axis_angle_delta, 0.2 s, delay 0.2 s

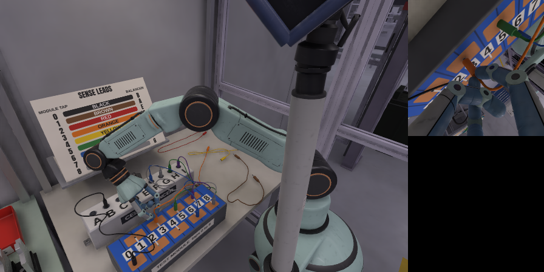R 278 362 132, -63 -27 -73, -67 -30 68, 15, tips 0 28 101, 9 2 142, -9 2 142. Base. Camera -166 573 742, 61 -58 -54, -68 -73 3

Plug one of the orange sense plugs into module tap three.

position: -0.1 -0.1 -0.7; rotation: 0.58 -0.76 -0.27 0.1; gripper: 1.2; thumb: 0.0 -0.1 -0.1; index: -1.6 -0.3 -1.0; middle: 1.6 -0.4 -1.0
base: 0.0 0.0 0.0
